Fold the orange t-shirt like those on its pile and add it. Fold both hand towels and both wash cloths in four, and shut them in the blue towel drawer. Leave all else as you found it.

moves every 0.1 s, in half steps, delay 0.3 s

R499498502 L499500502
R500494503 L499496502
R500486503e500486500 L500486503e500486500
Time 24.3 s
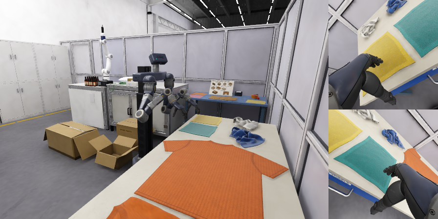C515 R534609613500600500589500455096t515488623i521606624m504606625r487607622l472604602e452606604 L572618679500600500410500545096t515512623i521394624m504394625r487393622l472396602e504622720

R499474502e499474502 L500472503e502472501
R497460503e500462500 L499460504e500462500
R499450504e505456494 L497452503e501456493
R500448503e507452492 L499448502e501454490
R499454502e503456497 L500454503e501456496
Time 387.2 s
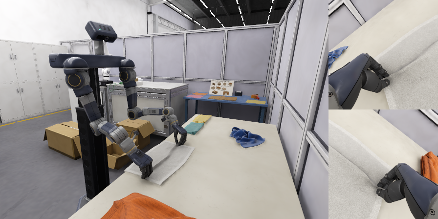C515 R480631438508599511592497462002t517532625i522548625m505549624r488547622l472549609e402592498 L527630522496599487416503553002t515467625i520451625m504449625r487453622l472451610e442594581

Rm500490495
hold
hold
Rt504540481m503491496
hold
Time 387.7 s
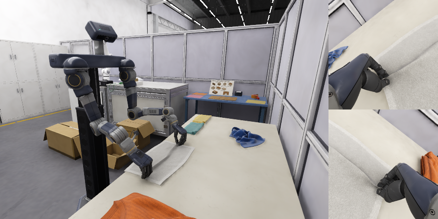C515 R480631439508599511592497462001t516533624i522549625m502548624r488547622l472549609e402592498 L527630522495599487415503553001t516467625i521452625m506449625r487453622l472451610e442594581

Rt504540480
Rt503540480
hold
hold
hold
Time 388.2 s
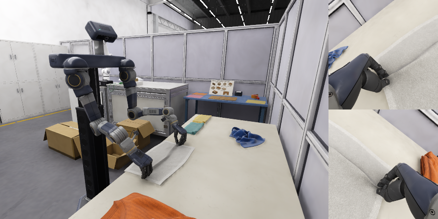C515 R480631438508599511592497462001t517533625i522549625m507548624r488547622l472549609e402592498 L527630522495599487415503553001t516467625i521452625m506449625r487453622l472451610e442594581

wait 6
R498488501 L496488502
R500464500 L495464503
R501446497 L497446504
R497440499 L496440505
R496440500 L493440504
R495442503e530488502 L491442505
R495444503 L491444505
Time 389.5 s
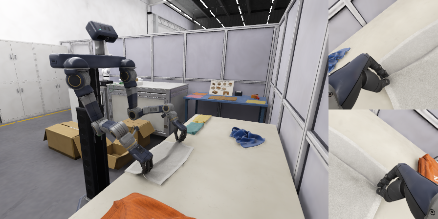C515 R480621438508599512592497462001t517533625i522549625m507548625r488547622l472549609e405591498 L526621523495599487415502553001t516467625i521452625m506449625r487453622l472451610e443594581

R495444503 L489444506
R490444503 L488444507
R488446507 L483444507
R486446508 L481444508
R485448506 L482450510
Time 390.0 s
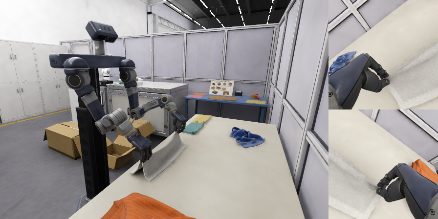C515 R479605439508599512592497462001t517533625i522549625m507548625r488547622l472549609e411588498 L524605524495599487415503553001t516467625i521452625m506449625r487453622l472451610e447593579

R491468505 L488470507
hold
R498500501
hold
hold
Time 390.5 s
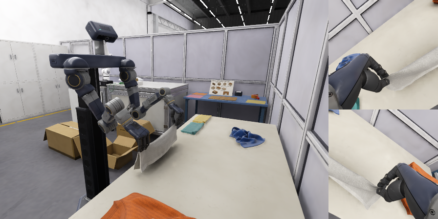C515 R476596440508599512592497462001t517533625i522549625m507548625r488547622l472549609e415587497 L521595525495599487415502553001t516467625i521451625m506449625r487453622l472451610e449593578

hold
hold
hold
hold
hold
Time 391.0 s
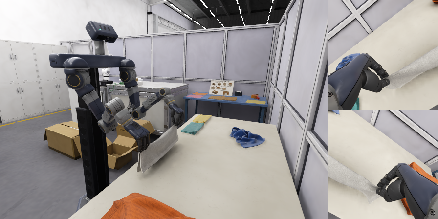C515 R476596440508599512592498462001t517533625i522549625m507548625r488547622l472549609e415587497 L521596525495599488416502553001t516467625i521451625m506449625r487453622l472451610e450592578

hold
R498498501
hold
R493498504 L493498504
R471498513 L472498515
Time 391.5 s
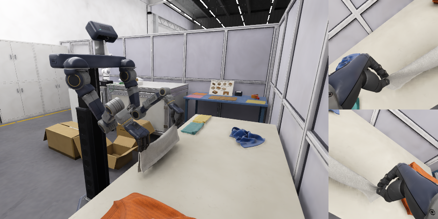C515 R476596440507599512592498462001t517533625i522549625m507548625r488547622l472549609e415587497 L521596525495599488416502553001t516467625i521451625m506449625r487453622l472451610e450592578

R449500523 L452498528
R439500526 L443498533
R441498525e449516511 L443498533
R444500526e447514508 L446500531
R446502527 L448502530
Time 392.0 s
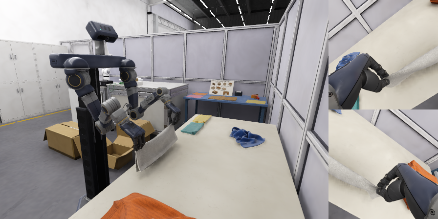C515 R468596444508599512592497462001t517533625i522549625m507548625r488547622l472549609e406590499 L513595530495599487415503553001t516467625i521451625m506449625r487453622l472451610e442594581

R443504529 L445504530
R441508530 L441506530
R438516529 L437514532
R440524528e345488461 L441524530
R457532521 L458532523501500502500
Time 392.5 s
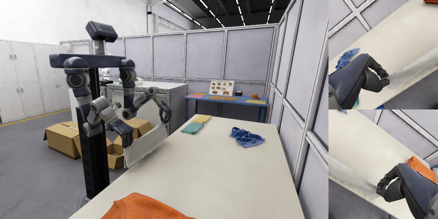C515 R453597451508599512592497462001t517533625i522549625m507548625r488547622l472549609e384595498 L498596538495599487415503553001t516467625i521451625m506449625r487453622l472451610e425595587

R477542512503500501500 L479540511502500504500
R501552502503500505500 L503552501503502505500
R520554491504500507500 L519556492504500507500
R534538484505500509500 L534538486505500509500
R540518478504500512500 L543518479506500511500
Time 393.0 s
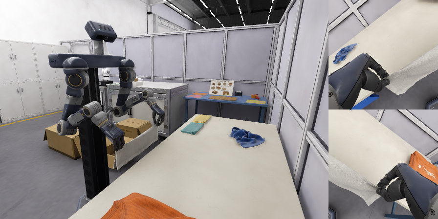C515 R443607456506599513592499462000t517533625i522549625m507548625r488547622l472549609e356591491 L489606543493599489416500554001t516467625i521451625m506449625r487453622l472451610e410592592

R550508475504500512500 L552508474506500511500
R557506471506500511500 L557504471506500511500
R559506470507500512500 L559504470507500512500
R559506470506500515500 L559508470507500512500
R556510470506500515500 L555512470508500514500
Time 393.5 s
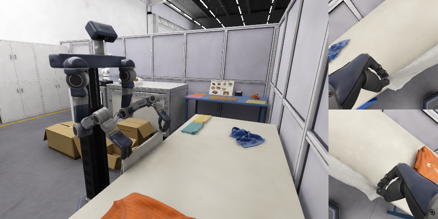C515 R456613450497598518592510462000t517533625i522549625m507548625r488547622l472549609e386595498 L501612537483598494416489553001t515467625i521451625m506449625r487453622l472451610e428595586

R553514471506500515500 L553514471508500514500
R551518472506500515500 L551518472508500514500
R551520472509500516500e577462474 L552520474509500516500
R551522472509500516500e571458468 L552522474509500516500
R552522474506500515500 L552522474509500516500
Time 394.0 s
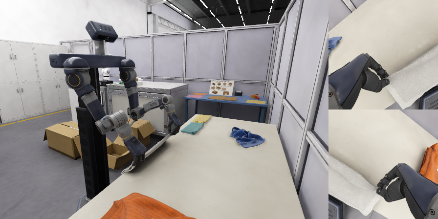C515 R471617442482595525589526463000t517533625i522549625m507548625r488547622l472549609e415586496 L516616529469595501419473552001t515467625i521452625m506449625r487453622l472451610e450592578

R551522472507500517500 L549524473509498516500
R549524473507500517500 L549524473509498516500
R549526473509500516500 L550526475509500516500
R545524478508500514500 L545524478508500514500
R525512487503500510500 L525514487505500509500
